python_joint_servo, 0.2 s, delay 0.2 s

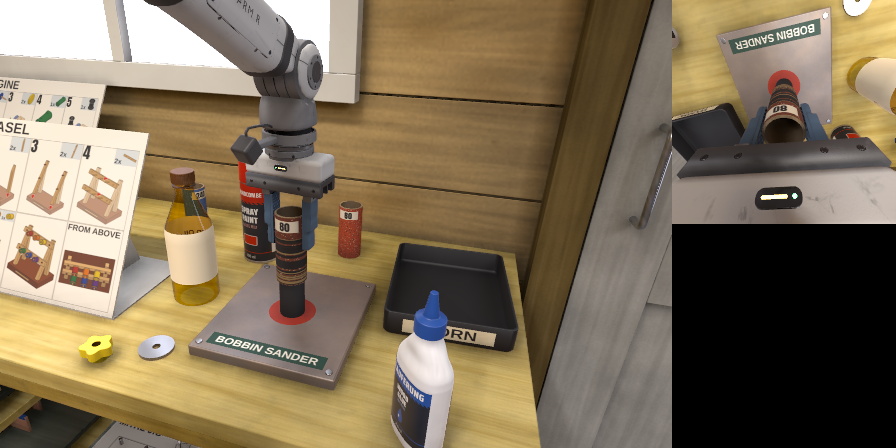R joints 18 24 93 0 63 0, 579 -169 144, -1 0 -100, 31 95 0, 44. Torso joints 492. Camera 25 -279 418, 91 8 -41, 9 -100 2
arm.servo_j([0.315, 0.426, 1.620, -0.001, 1.100, 0.000])
arm.gripper.move(0.044)
torso.move(0.492)

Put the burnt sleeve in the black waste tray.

arm.servo_j([0.314, 0.384, 1.537, -0.001, 1.223, 0.000])
arm.gripper.move(0.040)
